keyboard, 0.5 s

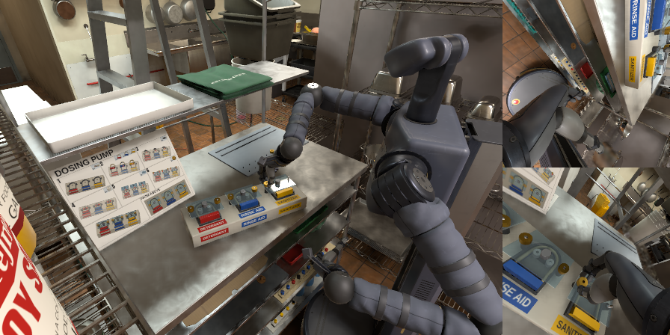R 53 664 891, -1 100 0, -54 0 84, 13, tips 16 33 124, 24 63 125, 6 60 125, -10 43 56, -22 42 51. L 245 719 616, 52 5 85, 46 -86 -23, 96, tips 15 12 123, 21 -106 124, 4 -106 125, -13 -107 122, -28 -104 102. Base. Camera 771, -1 56 83, 100 1 0

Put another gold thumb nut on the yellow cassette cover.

R> f3 z4 thumb -3 -17 4 index 1 11 3 middle -1 8 2
